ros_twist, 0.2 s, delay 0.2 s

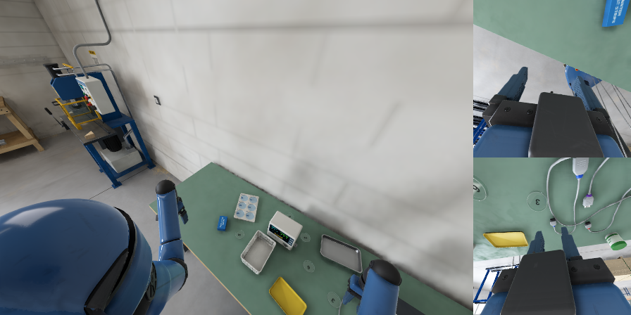R 421 -316 946, -25 5 -97, -22 -97 1, 36. L 386 512 1032, 0 0 -100, 0 -100 0, 94. Base. Camera 108 38 1784, 71 34 -62, 43 -90 0

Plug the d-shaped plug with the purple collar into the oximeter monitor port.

right_twist: {linear: {x: -0.030, y: -0.188, z: -0.091}, angular: {x: 0.11, y: 0.37, z: -0.01}}
right_gripper: {position: 0.036}
left_twist: {linear: {x: 0.000, y: 0.000, z: 0.000}, angular: {x: 0.00, y: 0.00, z: 0.00}}
left_gripper: {position: 0.094}
cmd_vel: {linear: {x: 0.000, y: 0.000}, angular: {z: 0.00}}
